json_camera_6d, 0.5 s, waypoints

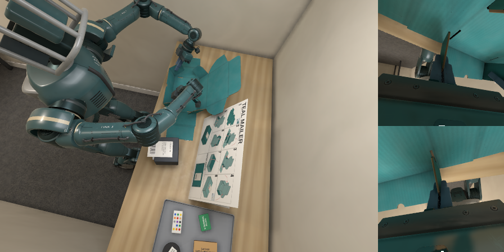R -94 -112 927, -57 27 78, -11 91 -40, 2. L -74 -341 1031, -50 64 58, 37 77 -52, 2. Base. Camera 1655, 4 -40 -92
{"right": {"position": [-0.094, -0.112, 0.927], "rotation": [0.816, 0.312, 0.486, -0.110, 0.910, -0.399], "gripper": 0.002}, "left": {"position": [-0.074, -0.341, 1.031], "rotation": [0.780, 0.045, 0.624, 0.370, 0.771, -0.518], "gripper": 0.002}, "base": [0.000, 0.000, 0.000]}

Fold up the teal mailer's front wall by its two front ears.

{"right": {"position": [-0.085, -0.101, 0.926], "rotation": [0.642, 0.548, 0.536, -0.459, 0.835, -0.305], "gripper": 0.030}, "left": {"position": [-0.063, -0.339, 1.030], "rotation": [0.677, 0.105, 0.728, 0.347, 0.827, -0.442], "gripper": 0.030}, "base": [0.000, 0.000, 0.000]}
